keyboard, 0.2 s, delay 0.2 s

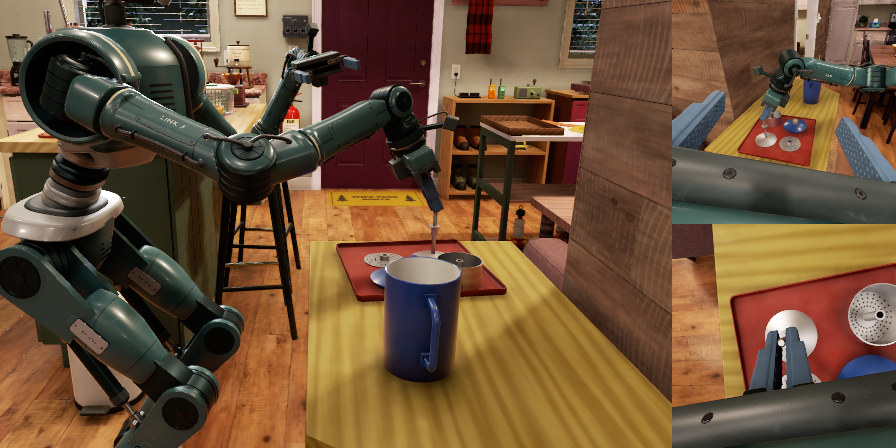R 190 286 1041, 44 89 8, 18 0 -98, 6. L -8 59 1329, 38 7 -92, -90 24 -36, 110. Base. Camera 399, 0 30 95, 100 -1 0

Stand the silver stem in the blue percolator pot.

R> d1 r29 s1 e2 x6
